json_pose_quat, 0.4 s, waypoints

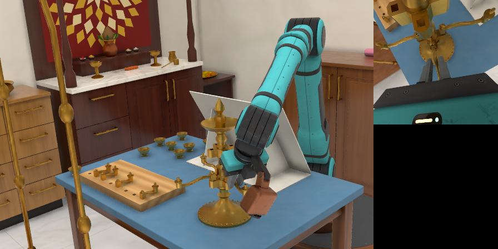R 577 435 133, 4 -56 -83, -100 -6 0, 16. Base. Camera 1002 1486 642, -27 -92 -29, -95 30 -7
{"arm": {"position": [0.577, 0.435, 0.133], "rotation": [0.200, 0.696, -0.655, 0.214], "gripper": 0.016}, "base": [0.000, 0.000, 0.000]}

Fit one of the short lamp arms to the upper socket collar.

{"arm": {"position": [0.588, 0.447, 0.172], "rotation": [0.218, 0.616, -0.735, 0.181], "gripper": 0.022}}
